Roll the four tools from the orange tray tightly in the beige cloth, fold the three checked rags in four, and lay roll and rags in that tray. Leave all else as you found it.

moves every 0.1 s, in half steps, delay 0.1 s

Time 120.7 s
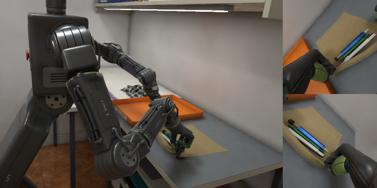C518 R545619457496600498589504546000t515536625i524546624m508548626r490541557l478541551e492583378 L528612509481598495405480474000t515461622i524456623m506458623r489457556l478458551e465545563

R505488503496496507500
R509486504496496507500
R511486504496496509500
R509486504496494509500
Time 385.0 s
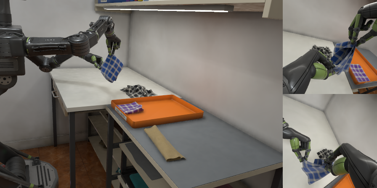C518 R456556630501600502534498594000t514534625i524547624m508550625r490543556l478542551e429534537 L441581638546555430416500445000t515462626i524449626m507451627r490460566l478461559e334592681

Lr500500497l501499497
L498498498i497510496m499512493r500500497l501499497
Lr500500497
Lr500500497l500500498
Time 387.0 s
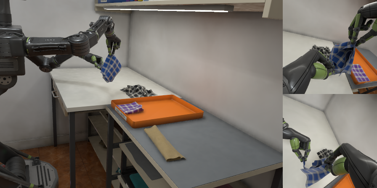C518 R456556630501600502534498594000t514535625i524547625m507551625r490543556l478542551e429534537 L441581638546555430416500445000t516459625i523451625m508453626r490457556l478458551e334592680

Rt501483499i501526502m500521501r500498508
Rt501478500i500525499m499518500r500499504l500499504
Rt500486500i499514499m499513500
Rt500495500i499507499r500500502l500500502
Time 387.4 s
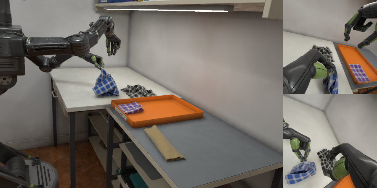C518 R456556630501600502534498594038t515519624i525573626m507571625r490541563l479540556e429534537 L441581638546555430416500445000t516459625i523451625m508453626r490457556l478458551e334592680

hold
Rl500500502
Rr500500502
R496496499
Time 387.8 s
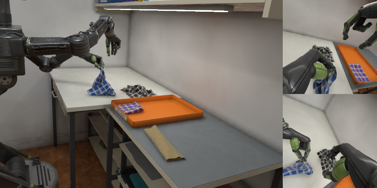C518 R456556630501600502534498594045t515516624i524577626m506577625r490541564l478540558e429534537 L441581638546555430416500445000t516459625i523451625m508453626r490457556l478458551e334592680

Rr500499501l501500501
R498492498
R501488494e500488502
R504480491
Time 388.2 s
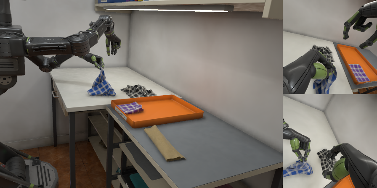C518 R456555630501600502534498594045t515516624i524577626m506577625r490540566l479539559e429533537 L441581638546555430416500445000t516459625i523451625m508453626r490457556l478458551e334592680

R507474485
R511472478503502503500 L496492499502500498500
R515478467507506506500 L491484502508498500500
R518488455512510509500 L489474506515498499500
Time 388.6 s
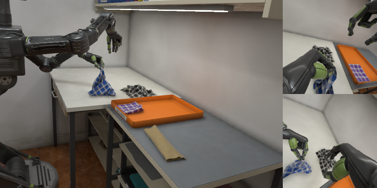C518 R458550626499600504536497593045t515516624i524577626m506577625r490540566l479539559e429531534 L440579638546556432417501445000t516459625i523451625m508453626r490457556l478458551e335592681

R517500442517516514500 L484462507519498498500
R518508434521518517500 L480456506523496499500
R519510432522520519500 L480454508525496499500
R516512434522520519500 L480454508527496500500
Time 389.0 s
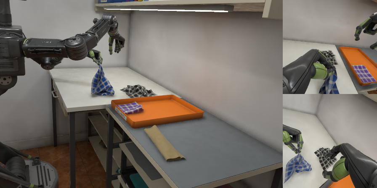C518 R463551613488598519549489587045t515516624i524577626m506577625r490540566l479539559e429538519 L437571640548566443418511444000t515459625i523451625m508453625r490457556l478458551e337587684

R513514439520520519500e487530430 L479454510527496500500e516458520
R508520446520520519500e482526431 L480454508525496499500
R501526457522520519500e481532438 L480452508525496499500
R495536466522520519500 L478454506524496501500
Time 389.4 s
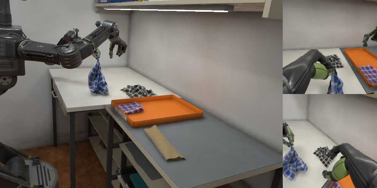C518 R465555603480592534561484577045t515516624i524577626m506577625r490540566l479539559e427542507 L433563642550574456420521444000t515459625i523451625m508453625r490457556l478458551e340580687

R489536473523520517500 L479452504525496499500
R487542477521520517500 L479454502525496499500
R486540479520518519500 L479452502527496500500
R484540478522518519500 L479452504527496500500
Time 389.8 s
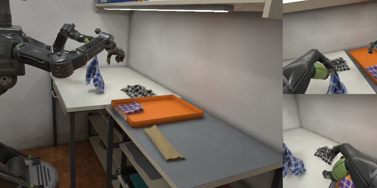C518 R463564597474580554576482563045t515516624i524577626m506577625r490540566l479539559e420552493 L429553644551582474422532447000t516459625i523451625m508453625r490457556l478458551e346569689

R484540478522520519500 L479452504525496499500
R484542480523520517500 L481454502524496501500
R483540486521520517500 L481454502524496501500
R479542491520520519500 L481456502525496499500
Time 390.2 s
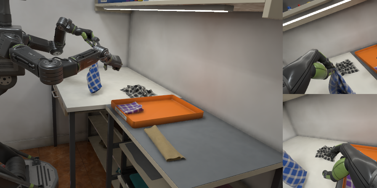C518 R460572594473566570587485547045t515516624i524577626m506577625r490540566l479539559e412556483 L425543645552585492423542451000t516459625i523451625m507453625r490457556l478458551e351560690

R473542500522520519500 L481458502525496499500
R470542508523520517500 L482458500525496499500
R469540510521520517500 L482458498525498499500e513450499
R467540511520518519500 L482460500525498499500
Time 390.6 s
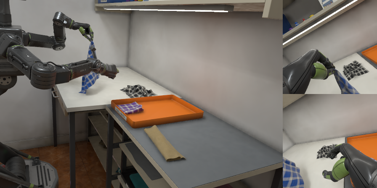C518 R454581595477550583594491532045t515516624i524577626m506577625r490540566l479540559e408560479 L422534645552585509425551458000t516459625i523451625m507453625r490457556l478458551e354550689

R468538514520518519500 L482462500525496499500
R470534514519516516500 L484466499520496500500e502448502
R479524510514512511500 L488476499515498499500e495454505
R487514505509508506500 L491484502510498500500e495470505
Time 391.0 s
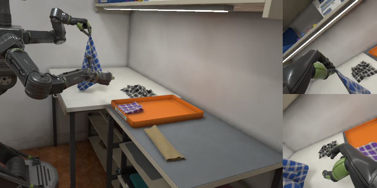C518 R449588597482536592598499520045t515516624i524577626m506577625r490540566l479540559e402572479 L419528646552582523426557464000t516459625i523451625m507453625r490457556l478458551e355539689

Le500488500
hold
L498498502
R498500502
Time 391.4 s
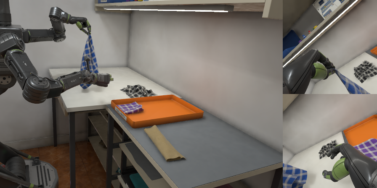C518 R449588597483534592598500518045t515516624i524577626m506577625r490540566l479540559e401574479 L419527646551582525426557465000t516459625i523451625m507453625r490457556l478458551e355538689

hold
hold
hold
R498496502 L495498503
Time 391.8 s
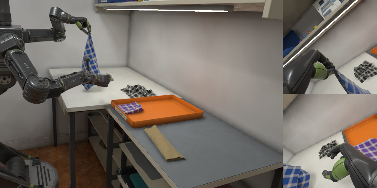C518 R449588597483534592598500518045t515516624i524577626m506577625r490540566l479539559e401574479 L419527646552582525426557465000t516459625i523451625m507453625r490457556l478458551e355538689

hold
hold
hold
hold
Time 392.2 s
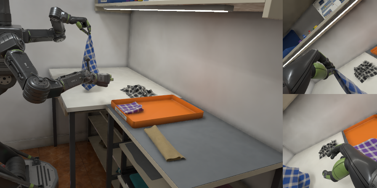C518 R449588597483534592598500518045t515516624i524577626m506577625r490540566l479540559e401574479 L418527646552582525426557465000t516459625i523451625m507453625r490457556l478458551e354538690

hold
hold
hold
hold
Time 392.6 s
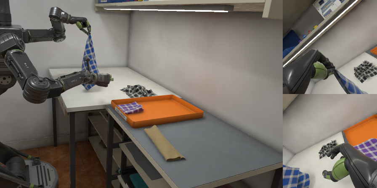C518 R449588597483534592598500518045t515516624i524577626m506577625r490540566l479540559e401574479 L418527646552582525426557465000t516459625i523451625m507453625r490457556l478458551e354538690

hold
hold
hold
hold
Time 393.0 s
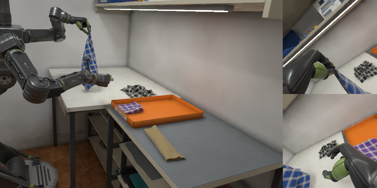C518 R449588597483534592598500518045t515516624i524577626m506577625r490540566l479540559e401574479 L418527646552582525426557465000t516459625i523451625m507453625r490457556l478458551e354538690

hold
hold
hold
hold
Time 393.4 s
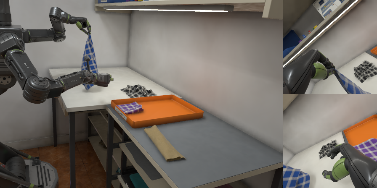C518 R449588597483534592598500518045t515516624i524577626m506577625r490540566l479540559e401574479 L418527646552582525426557465000t516459625i523451625m507453625r490457556l478458551e354538690

hold
hold
hold
hold
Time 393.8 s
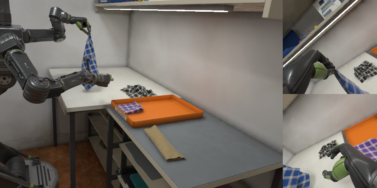C518 R449588597483534592598500518045t515516624i524577626m506577625r490540566l479540559e401574479 L418527646552582525426557465000t516459625i523451625m507453625r490457556l478458551e354538690

hold
hold
hold
L498496502500504498500
L498496502500508498500
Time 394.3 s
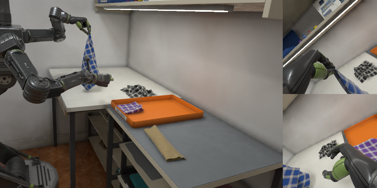C518 R449588597483534592598500518045t515516624i524577626m506577625r490540566l479540559e401574479 L419527646552582525426557465000t516459625i523451625m507453625r490457556l478458551e354538690

L497498503500514500500
L497498503500520500500
L499498506500526500500
L499496506500530500500
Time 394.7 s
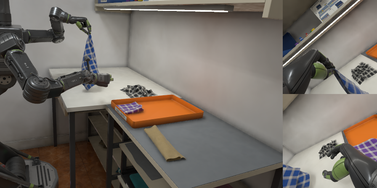C518 R449588597483534592598500518045t515516624i524577626m506577625r490540566l479540559e401574479 L419526646555582517422558477000t516459625i523451625m507453625r490457556l478458551e349541694

L499496506500532500500
L501496504500532500500
L501496504498532500500
L501498504498532500500
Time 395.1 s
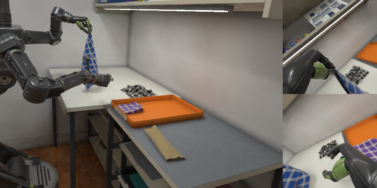C518 R449588597483534592598500518045t515516624i524577626m506577625r490540566l479540559e401574479 L420526647557582503418557496000t515459625i523451625m507453625r490457556l478458551e342546698

L501498506500530500500
L501496506500530500500
L501496504500532500500
L501496504500532500500
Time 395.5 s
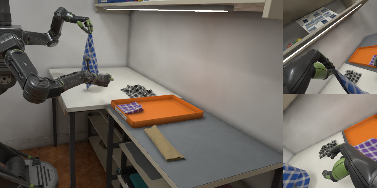C518 R449588597483534592598500518045t515516624i524577626m506577625r490540566l479540559e401574479 L420526647556582490419557515000t515459625i523451625m507453625r490457556l478458551e336549701

L501496504500532500500
L501496504500530500500
L501498504500530500500
L503496505500532500500
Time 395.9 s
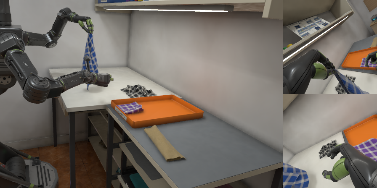C518 R449588597483534592598500518045t515516624i524577626m506577625r490540566l479540559e401574479 L421525648553582479424557530000t515459625i523451625m508453625r490457556l478458551e335551701

L503496505498532500500
L503496503500530500500
L503496503500530500500
L502496502500532500500
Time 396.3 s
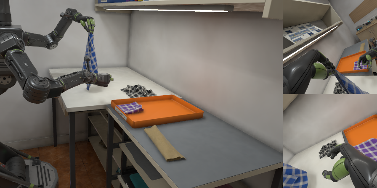C518 R449588597483534592598500518045t515516624i524577626m506577625r490540566l479540559e401574479 L422525648546582466434557549000t515459625i523451625m508453625r490457556l478458551e338553699

L502498502500532500500
L503496505500530500500
L503496503500528500500
L502496502500524500500
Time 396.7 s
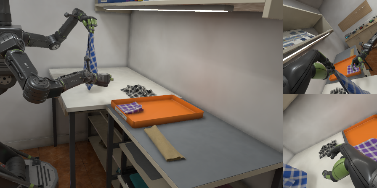C518 R449588597483534592598500518045t515516624i524577626m506577625r490540566l479540559e401574479 L423524649537582456447558562000t515459625i523451625m508453625r490457556l478458551e344553696

L500496502500516500500
L498496502502510500500
hold
L498498500500502500500
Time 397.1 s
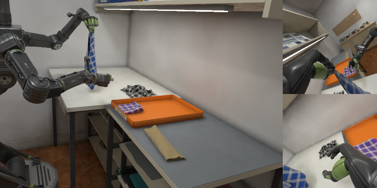C518 R449588597483534592598500518045t515516624i524577626m506577625r490540566l479540559e401574479 L423524649533582454453557567000t515459625i523451625m508453625r490457556l478458551e347552694

hold
hold
hold
hold
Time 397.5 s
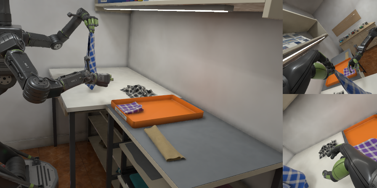C518 R449588597483534592598500518045t515516624i524577626m506577625r490540566l479540559e401574479 L423524649533582453453557567000t515459625i523451625m508453625r490457556l478458551e347552694

hold
L498500500
hold
hold
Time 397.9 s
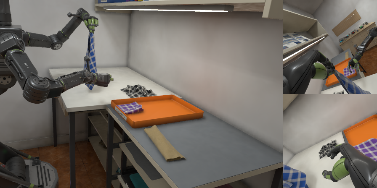C518 R449588597483534592598500518045t515516624i524577626m506577625r490540566l479539559e401574479 L423524649533582453453557567000t515459625i523451625m508453625r490457556l478458551e347552694

hold
hold
hold
hold
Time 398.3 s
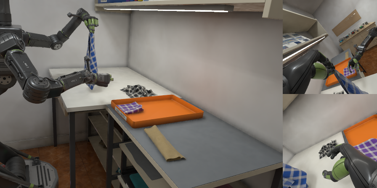C518 R449588597483534592598500518045t515516624i524577626m506577625r490540566l479540559e401574479 L423524649533582453453557567000t515459625i523451625m508453625r490457556l478458551e347552694

R492498509500496500500t500505500i500495500m500495500
R486496517502490500500
R481494531502482500500t500505500i500495500m500495500
R477492538502476502500t500505500i500494500m500495500
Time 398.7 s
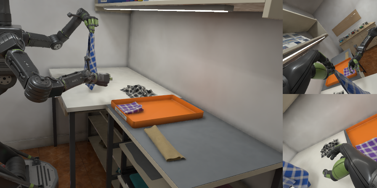C518 R446588601476533591597500526036t515521625i524572626m506572625r490540566l479540559e404572481 L423524648533582453453557567000t515459625i523451625m508453625r490457556l478458551e347552694

R479492532502478502500t500504500m500495500
R485494521502486500500t500504500
R486496517502488500500t500505499i500497499
R484496517502488500500t500501500i500499500e525468516
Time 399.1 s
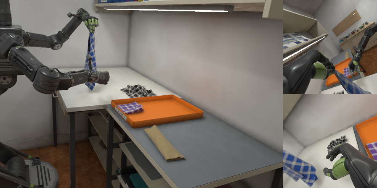C518 R443587607465532588593500537028t515525625i524567626m506568625r490540566l479540559e410565484 L423524649533582453453557567000t515459625i523451625m508453625r490457556l478458551e347552694

R486494517502488500500t500501500e523472517
R484496527500486500500i500501500
R480492537500480500500
R473496541502476502500
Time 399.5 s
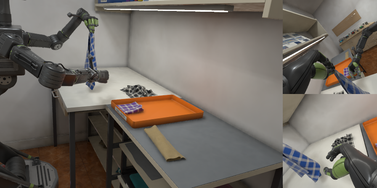C518 R440586611456531584589500546026t515526624i524567625m506567625r490540566l479539559e414561487 L423524649533582453453557567000t515459625i523451625m508453625r490457556l478458551e347552694

R470494543503474503500
R470492545504472501500
R475492538502478500500
R482494525502486500500
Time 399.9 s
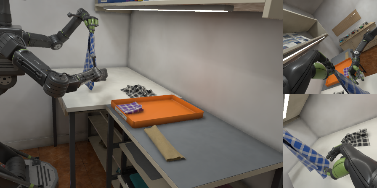C518 R433585620440528575578500563026t515526624i524567625m506567625r490540566l479540559e415572496 L423524649533582453453557567000t515459625i523451625m508453625r490457556l478458551e347552694

hold
R496498501500498500500
hold
hold
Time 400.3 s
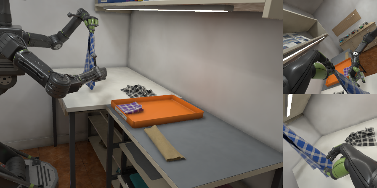C518 R432585622437528572575500566026t515526624i524567625m506567625r490540566l479540559e416575500 L423524649533582453453557567000t515459625i523451625m508453625r490457556l478458551e347552694

hold
hold
hold
R498498498
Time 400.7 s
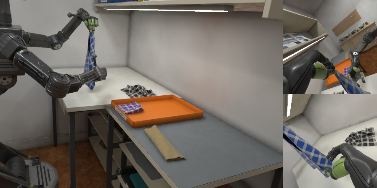C518 R432585622437528572575500566026t515526624i524567625m506567625r490540566l479539559e416575500 L423524649533582453453557567000t515459625i523451625m508453625r490457556l478458551e347552694

hold
hold
hold
R492498500500502500500
R485498501
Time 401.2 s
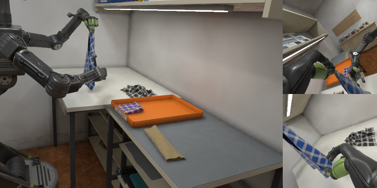C518 R432585622437528572575500566026t515526624i524567625m506567625r490540566l479540559e416575500 L423524649533582453453557567000t515459625i523451625m508453625r490457556l478458551e347552694

R477496501500506500500
R471494502500508500500
R469492503500508498500
R470494506500506498500
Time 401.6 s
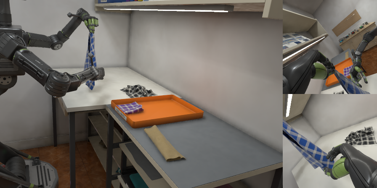C518 R428585622439528575578500563026t515526624i524567625m506567625r490540566l479540559e416572498 L423524649533582453453557567000t515459625i523451625m508453625r490457556l478458551e347552694

R473496511500506500500
R478498516e516474512
R480498518500502500500e509496516
R479500522500502500500e502514517
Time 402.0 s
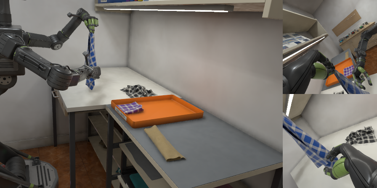C518 R422584625443528577580500560026t515526624i524567625m506567625r490540566l479540559e419565499 L423524649533582453453557567000t515459625i523451625m508453625r490457556l478458551e347552694

R479500522e498530520
R481500520500502500500e492540519
R486500515500504500500e491536514
R492498510e494522511
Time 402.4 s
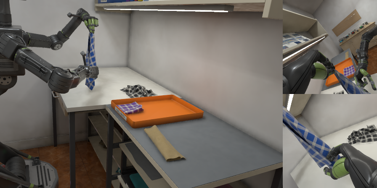C518 R418584630444528578581500559026t515526624i524567625m506567625r490540566l479540559e418572502 L423524649533582453453557567000t515459625i523451625m508453625r490457556l478458551e347552694

R495498505
hold
R498498500
hold
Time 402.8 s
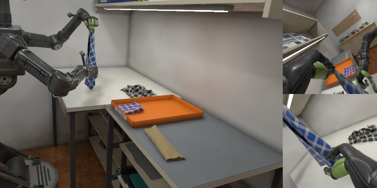C518 R418584631445528578582500558026t515526624i524567625m506567625r490540566l479540559e417574503 L423524649533582453453557567000t515459625i523451625m508453625r490457556l478458551e347552694

hold
hold
hold
hold
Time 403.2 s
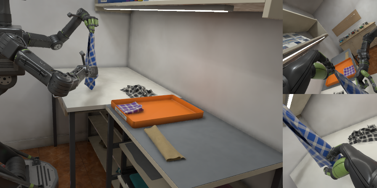C518 R418584631445528578582500558026t515526624i524567625m506567625r490540566l479540559e417574503 L423524649533582453453557567000t515459625i523451625m508453625r490457556l478458551e347552694

hold
hold
hold
hold
hold
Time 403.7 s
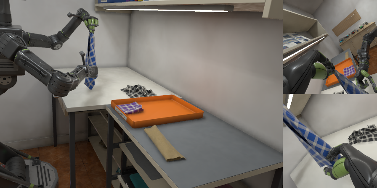C518 R418584631445528578582500558026t515526624i524567625m506567625r490540566l479540559e417574503 L423524649533582453453557567000t515459625i523451625m508453625r490457556l478458551e347552694

hold
hold
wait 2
R495498503
R493500505
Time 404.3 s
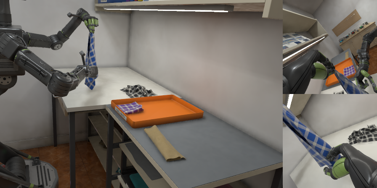C518 R418584631445528578582500558026t515526624i524567625m506567625r490540566l479540559e417574503 L423524649533582453453557567000t515459625i523451625m508453625r490457556l478458551e347552694

R492502509
R489504512
R489504514
R489502514
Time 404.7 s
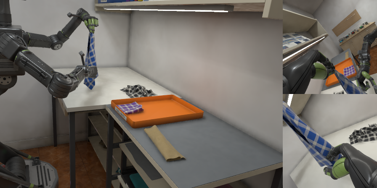C518 R416586633445528578582500558026t515526624i524567625m506567625r490540566l479540559e416577505 L423524649533582453453557567000t515459625i523451625m508453625r490457556l478458551e347552694

R492500510
R492502507
R495500503
hold
